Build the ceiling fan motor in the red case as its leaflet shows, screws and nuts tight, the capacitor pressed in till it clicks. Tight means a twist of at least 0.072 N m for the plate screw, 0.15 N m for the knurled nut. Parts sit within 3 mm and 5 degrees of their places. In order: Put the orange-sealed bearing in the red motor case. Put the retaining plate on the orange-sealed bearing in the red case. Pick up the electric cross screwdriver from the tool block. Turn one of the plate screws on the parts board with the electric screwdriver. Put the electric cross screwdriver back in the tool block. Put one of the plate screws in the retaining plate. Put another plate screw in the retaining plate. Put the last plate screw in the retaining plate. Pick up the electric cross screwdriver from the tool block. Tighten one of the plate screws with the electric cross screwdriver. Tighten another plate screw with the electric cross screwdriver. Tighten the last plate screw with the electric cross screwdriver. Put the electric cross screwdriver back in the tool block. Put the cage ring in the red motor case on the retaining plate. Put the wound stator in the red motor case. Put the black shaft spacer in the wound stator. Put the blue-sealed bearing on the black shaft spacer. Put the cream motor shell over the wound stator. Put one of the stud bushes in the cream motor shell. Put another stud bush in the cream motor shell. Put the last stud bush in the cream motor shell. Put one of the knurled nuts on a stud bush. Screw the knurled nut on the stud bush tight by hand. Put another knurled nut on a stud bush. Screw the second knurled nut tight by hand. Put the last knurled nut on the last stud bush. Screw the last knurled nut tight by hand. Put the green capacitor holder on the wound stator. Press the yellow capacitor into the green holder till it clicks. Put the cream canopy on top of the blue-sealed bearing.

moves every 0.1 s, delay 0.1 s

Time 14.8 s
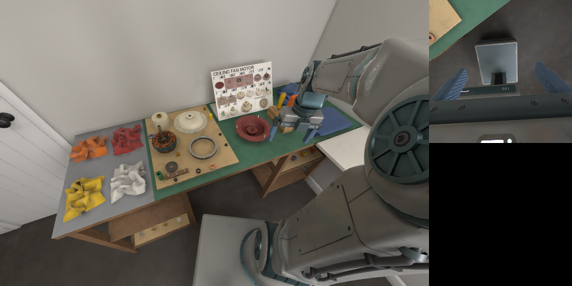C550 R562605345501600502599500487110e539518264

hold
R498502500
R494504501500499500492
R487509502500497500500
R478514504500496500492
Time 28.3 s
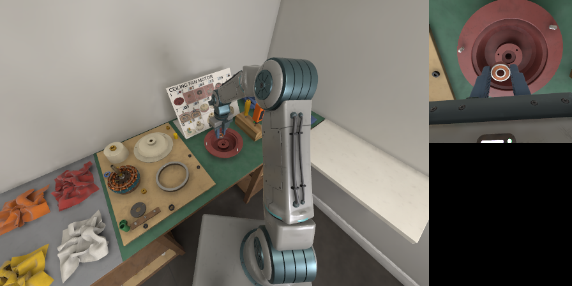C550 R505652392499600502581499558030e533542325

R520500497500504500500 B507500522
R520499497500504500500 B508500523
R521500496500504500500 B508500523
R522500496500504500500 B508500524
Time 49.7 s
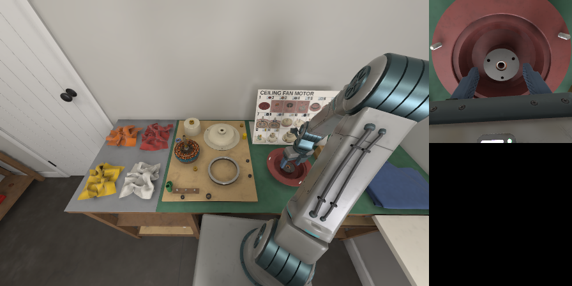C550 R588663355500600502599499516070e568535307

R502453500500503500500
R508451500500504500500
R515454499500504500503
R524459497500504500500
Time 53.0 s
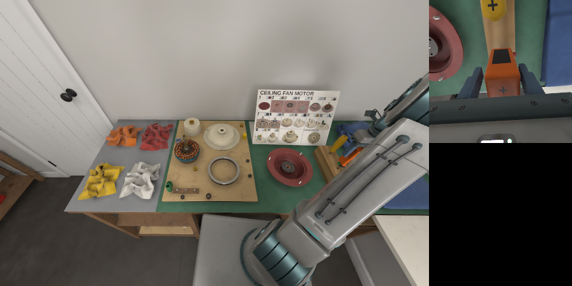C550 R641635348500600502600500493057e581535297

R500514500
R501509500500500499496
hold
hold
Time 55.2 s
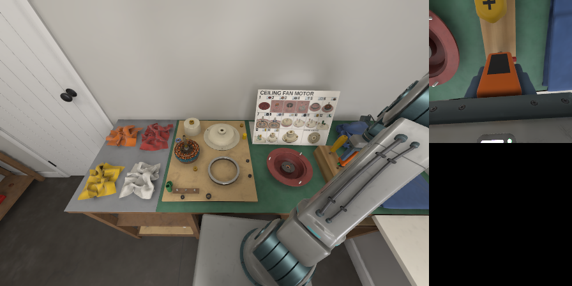C550 R641640348501600501600499493042e582537298

R500467502
R499457502
R498453501
R493453500
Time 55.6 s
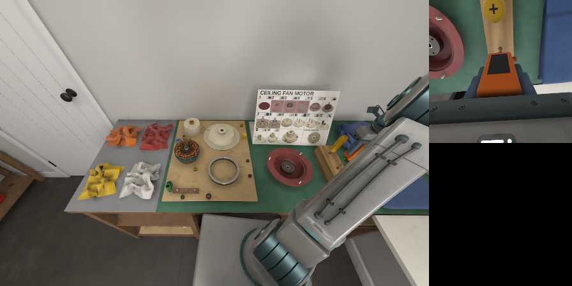C550 R641627348501600501600499493042e579534296

R485457499
R471470499
R458485499
R453495498
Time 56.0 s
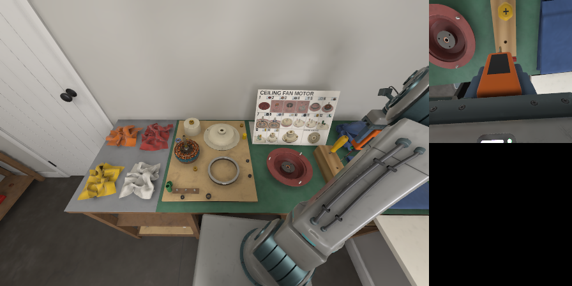C550 R634610348501600502600499493042e571528291

R454499497
R454501497500499501500
R453502498
R453501498
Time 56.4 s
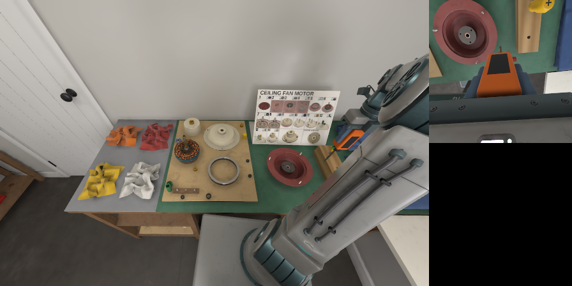C550 R615610347501600502600499494042e559523284

R453501499
R451500499
R450500499
R451501498500499500500
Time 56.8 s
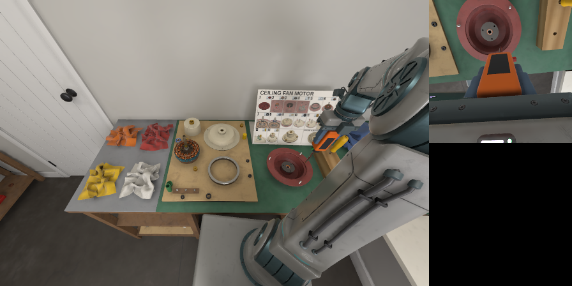C550 R594611347501600502600499494042e549520277

R453502498
R454502499
R455501500
R454501498
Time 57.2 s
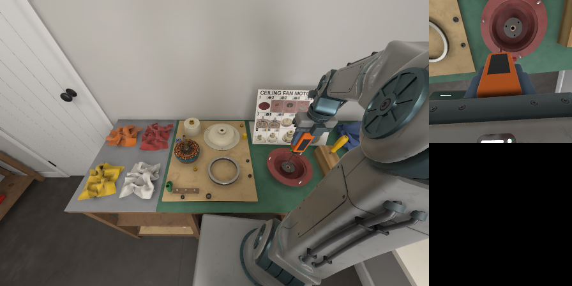C550 R574612346501600502600499495042e542518271

R453502497500499501500
R452503494
R451504491
R452503490
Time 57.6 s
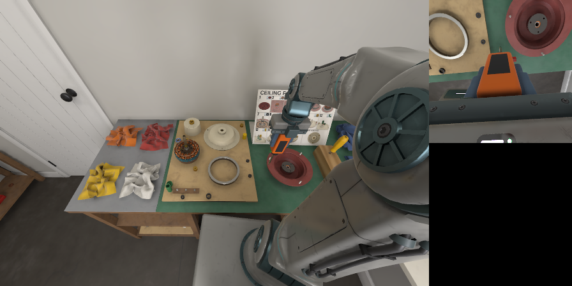C550 R554613345501600502600499496042e537518266

R453501491
R453501490
R453502488500499500500
R453502487
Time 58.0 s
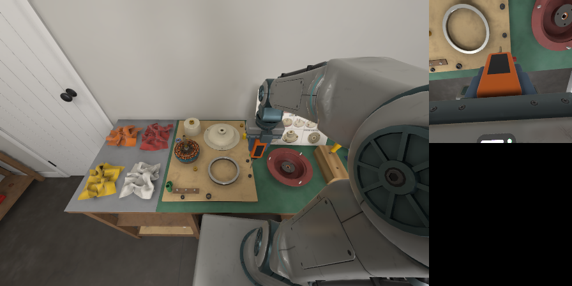C550 R533615341501600502600499495042e534518260

R453502487e492501493
R454503488
R456504489
R456504490
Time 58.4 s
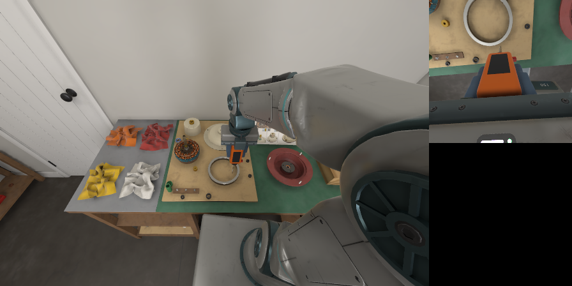C550 R513616335501600502600499496042e531518257

R455504490
R455504489
R456505488
R456506488
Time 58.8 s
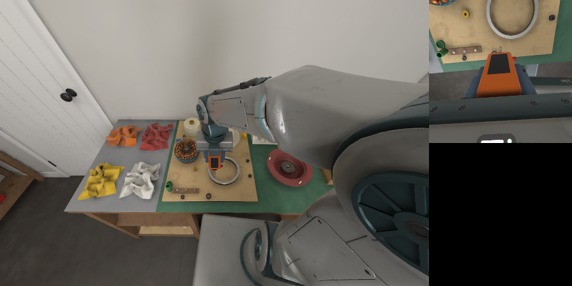C550 R494618331501600502600499496042e531518261

R458509488
R466515491
R477520495
R488519499
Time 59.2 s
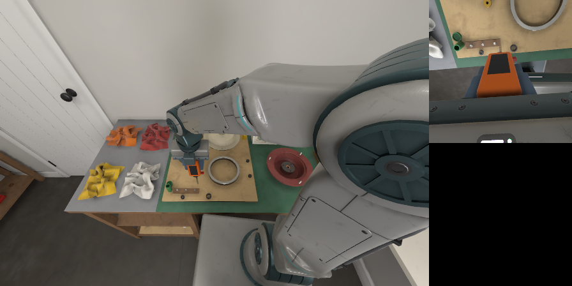C550 R477623326501600502600499496042e532518273

R496514500
R500507500
hold
hold
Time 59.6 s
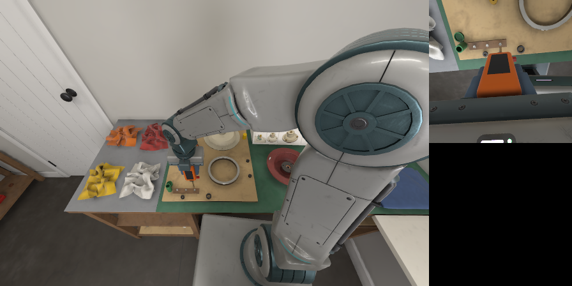C550 R474630326501600502600499496042e531520281

hold
hold
R500502500
R500506500
R500508501
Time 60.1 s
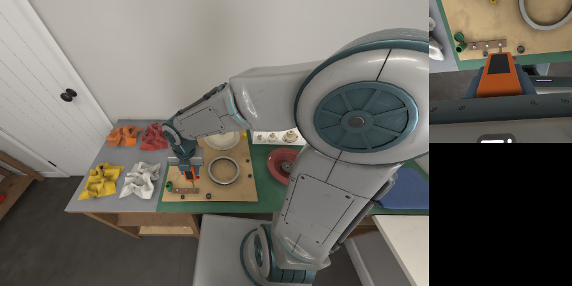C550 R474630326501600502600499496042e531520282

R500507502
R500504501
hold
hold
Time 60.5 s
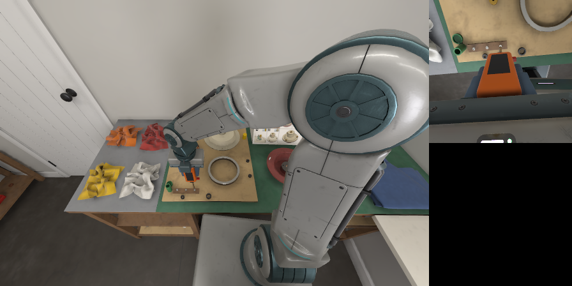C550 R474633326501600502600499496042e531521285

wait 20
R500500500
hold
R500500500
R500500500
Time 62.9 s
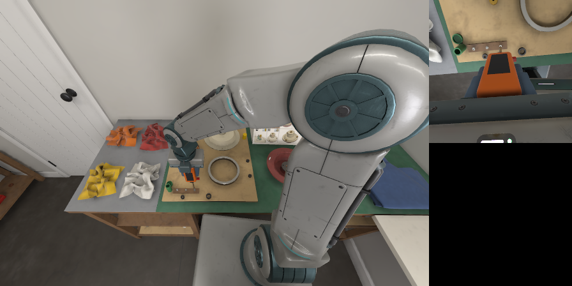C550 R474633326501600502600499496042e531521285

R500501500
hold
R500500500
R501500500
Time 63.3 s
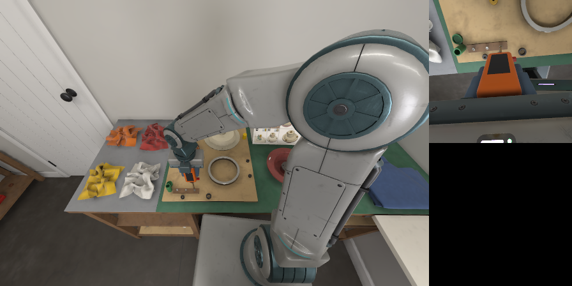C550 R474634326501600502600499496042e531521286

R501501500
R500501500
hold
R500500500
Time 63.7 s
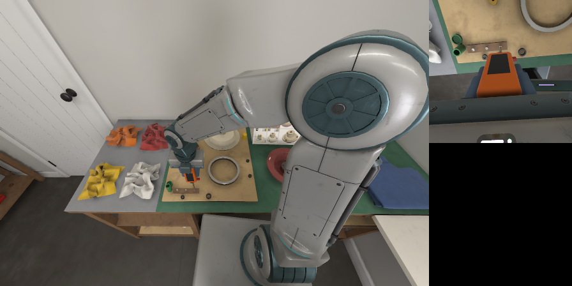C550 R474635326501600502600499496042e531521286

R501501500
hold
hold
R500499500
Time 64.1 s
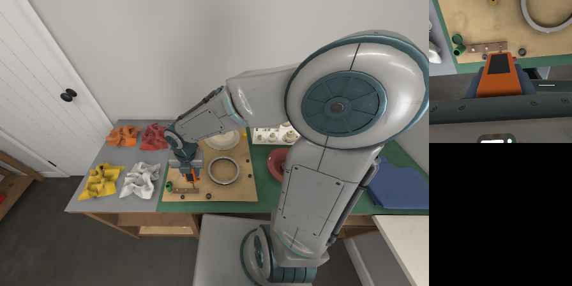C550 R474635326501600502600499496042e531521287

hold
hold
hold
hold
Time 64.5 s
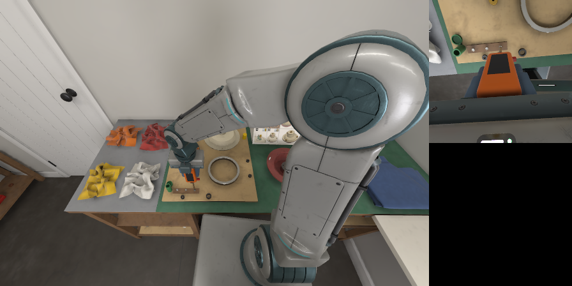C550 R474635326501600502600499496042e531521287

hold
R500500500
hold
hold
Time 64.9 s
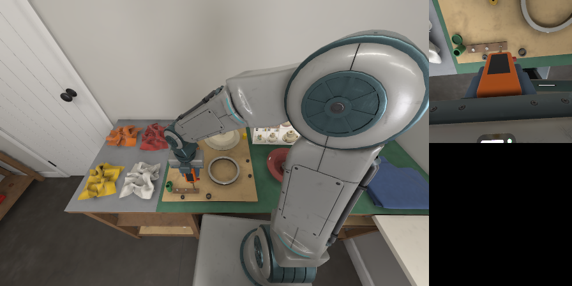C550 R474635326501600502600499496042e531521287

hold
hold
hold
hold
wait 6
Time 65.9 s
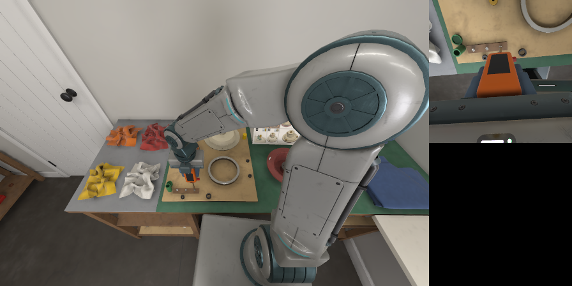C550 R474635326501600502600499496042e531521287

hold
R500501500
hold
hold
R500498500
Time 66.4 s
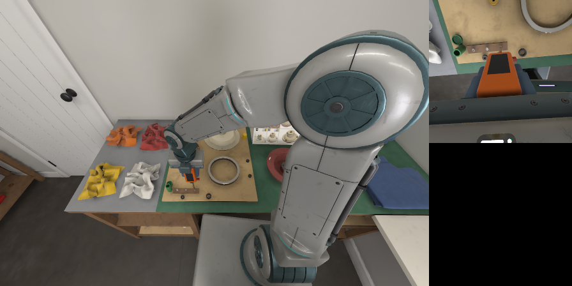C550 R474635326501600502600499496042e531521287

hold
R500497500
R500496500
hold
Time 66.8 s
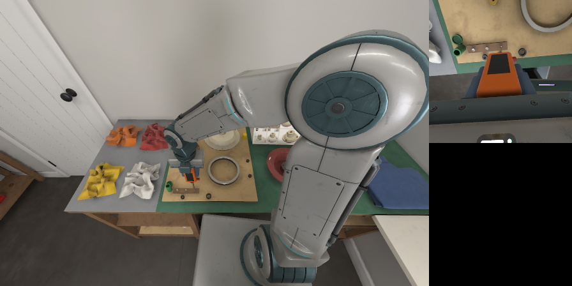C550 R474634326501600502600499496042e531521286

hold
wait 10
R501499499
hold
hold
